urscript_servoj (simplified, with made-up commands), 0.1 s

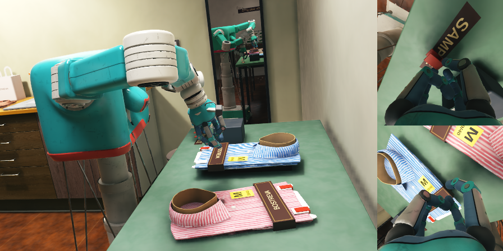R joints 87 63 -86 136 67 -71 -72, 385 -170 989, 35 11 -93, -92 19 -33, 0, tips 0 14 100, 22 0 123, 0 21 123, -22 0 124. L joints 33 61 -44 135 -113 98 143, 304 270 890, 0 0 -100, 29 96 0, 14, tips 0 13 123, -17 0 79, 0 -14 124, -17 0 123. Torso joints 476. Base. Camera 405 -1102 1302, -10 96 -27, 99 7 -13
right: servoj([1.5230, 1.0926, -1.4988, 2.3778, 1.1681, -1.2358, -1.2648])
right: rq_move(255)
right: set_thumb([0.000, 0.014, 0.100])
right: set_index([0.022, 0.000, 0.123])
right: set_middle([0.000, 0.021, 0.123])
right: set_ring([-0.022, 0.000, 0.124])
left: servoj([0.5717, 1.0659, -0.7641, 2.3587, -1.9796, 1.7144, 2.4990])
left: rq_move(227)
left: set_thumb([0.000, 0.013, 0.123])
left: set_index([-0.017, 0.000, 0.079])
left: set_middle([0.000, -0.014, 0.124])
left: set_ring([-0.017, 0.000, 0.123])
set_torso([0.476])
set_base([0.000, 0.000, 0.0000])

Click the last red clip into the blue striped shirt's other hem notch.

right: servoj([1.4993, 1.0917, -1.4720, 2.3514, 1.1793, -1.2414, -1.1212])
right: rq_move(146)
right: set_thumb([0.000, -0.034, 0.124])
right: set_index([0.035, 0.000, 0.123])
right: set_middle([0.000, 0.034, 0.123])
right: set_ring([-0.035, 0.000, 0.123])
left: servoj([0.5885, 1.1249, -0.7613, 2.3898, -1.9306, 1.6892, 2.2550])
left: rq_move(254)
left: set_thumb([0.000, 0.007, 0.121])
left: set_middle([0.000, -0.006, 0.120])
set_base([0.000, 0.000, -0.0007])
